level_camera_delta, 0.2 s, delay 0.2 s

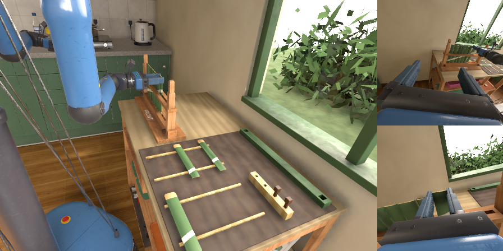R -110 345 983, 92 0 40, 40 5 -92, 34. L -646 295 1278, 98 14 10, 11 0 -99, 94. Base. Camera 589, 4 52 86, 100 -7 0

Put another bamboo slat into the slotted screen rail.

R500509501500500500490 B500500500
